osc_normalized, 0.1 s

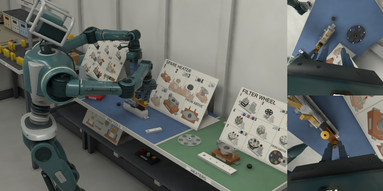R 543 -42 108, 0 0 -100, 99 -12 0, 20. L 529 117 234, 1 -1 -100, 70 71 0, 38. Base. Camera -251 -2197 1193, 31 85 -42, 94 -34 1

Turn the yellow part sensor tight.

[0.000, 0.000, 0.000, 0.010, 0.003, -0.322, 1.00, 0.000, 0.000, 0.000, 0.000, 0.000, 0.000, 0.30, 0.000, 0.000, 0.000]
